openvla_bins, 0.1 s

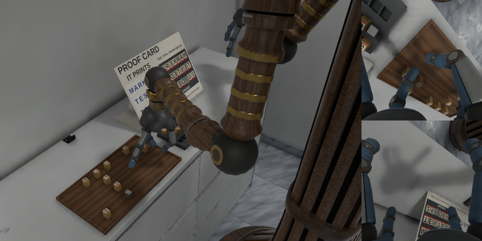R 291 -339 1566, -1 78 62, -74 41 -53, 195, tips 0 -110 179, 109 0 179, 0 109 179, -109 0 179. L -81 93 1273, -2 80 61, 81 37 -45, 26, tips 0 23 179, 146 0 158, 0 -23 179, -145 0 158. Camera 1826, 1 -78 -62

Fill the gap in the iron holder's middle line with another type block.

128 128 128 128 128 128 255 128 128 128 128 128 128 128 128 128 128 128 128 116 137 117 129 129 128 33 128 128 128 128 128 128 128 128 128 128 128 128
